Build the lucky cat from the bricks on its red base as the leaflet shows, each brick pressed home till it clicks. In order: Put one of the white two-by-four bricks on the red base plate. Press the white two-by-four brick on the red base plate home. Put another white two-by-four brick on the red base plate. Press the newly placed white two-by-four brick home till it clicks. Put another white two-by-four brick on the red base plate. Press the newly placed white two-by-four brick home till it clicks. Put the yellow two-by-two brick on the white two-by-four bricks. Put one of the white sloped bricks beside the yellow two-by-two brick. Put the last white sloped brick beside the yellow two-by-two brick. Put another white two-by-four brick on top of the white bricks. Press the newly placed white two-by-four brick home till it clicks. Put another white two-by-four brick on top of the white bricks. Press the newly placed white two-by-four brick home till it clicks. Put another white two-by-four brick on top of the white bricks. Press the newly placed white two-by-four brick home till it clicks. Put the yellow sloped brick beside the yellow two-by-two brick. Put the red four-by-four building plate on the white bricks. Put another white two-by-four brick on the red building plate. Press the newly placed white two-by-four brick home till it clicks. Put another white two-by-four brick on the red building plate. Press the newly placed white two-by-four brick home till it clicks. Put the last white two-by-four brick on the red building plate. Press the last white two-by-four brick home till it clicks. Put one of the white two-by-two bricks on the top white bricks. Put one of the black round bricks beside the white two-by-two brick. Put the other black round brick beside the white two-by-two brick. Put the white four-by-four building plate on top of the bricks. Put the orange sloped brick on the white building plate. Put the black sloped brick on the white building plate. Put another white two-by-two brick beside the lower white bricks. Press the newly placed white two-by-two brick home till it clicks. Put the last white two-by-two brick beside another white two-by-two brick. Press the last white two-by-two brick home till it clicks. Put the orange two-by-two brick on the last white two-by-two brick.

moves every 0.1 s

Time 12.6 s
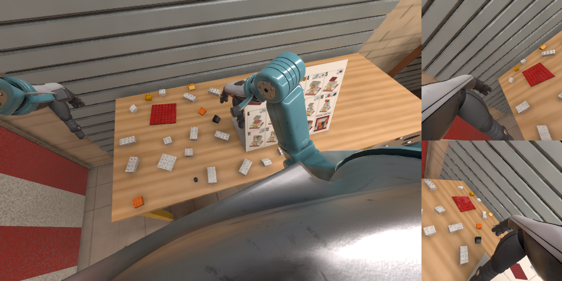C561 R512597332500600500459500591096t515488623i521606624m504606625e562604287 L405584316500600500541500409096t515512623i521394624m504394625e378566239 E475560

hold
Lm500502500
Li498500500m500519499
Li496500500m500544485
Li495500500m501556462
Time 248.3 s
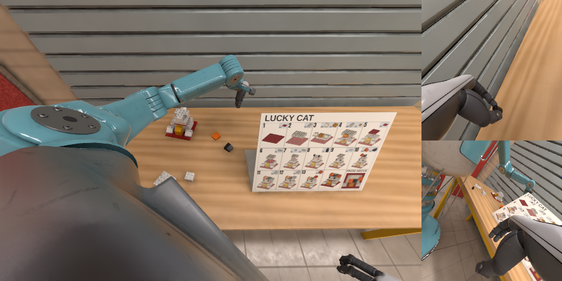C553 R583627237490598514444483581060t515510625i521584626m504585625e582581145 L528611389501600500451500413004t515468625i516442626m507456565e448574339 E545552

hold
hold
B497502505
B487506518
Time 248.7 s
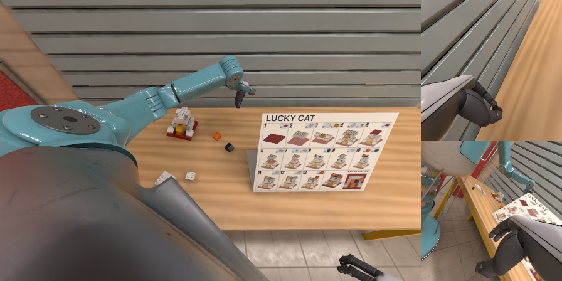C553 R583627237490598514444483581060t515510625i521584626m504585625e581581145 L527612389500600500451500413004t515468625i516442626m507456565e449574340 E545552

B474512536
B463517550
B457519558
B457519559
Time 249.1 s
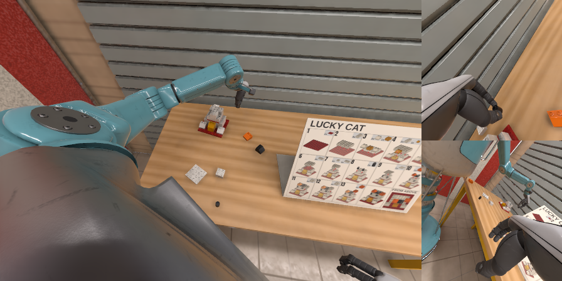C553 R583627237490599514444483581060t515510625i521584626m504585625e583581144 L528612389501600500451500413004t515468625i516442626m507456565e454574341 E545552

B462516553
B471512540
L502500500500500501500 B484507523
hold
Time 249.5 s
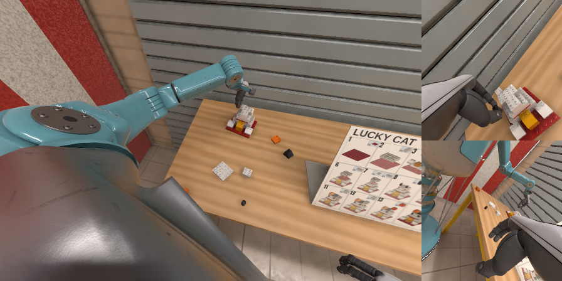C553 R583627237491599514444483581060t515510625i521584626m504585625e583581145 L528611389501600500451500413004t515468625i516442626m507456565e450574340 E545552

hold
hold
hold
hold
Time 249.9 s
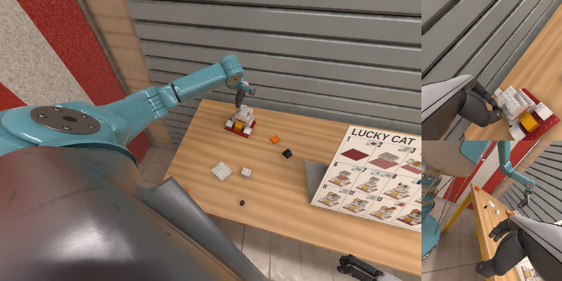C553 R583627237490598514444483581060t515510625i521584626m504585625e582581145 L528611389500600500451500413004t515468625i516442626m507456565e449574339 E545552

hold
hold
hold
L500505500
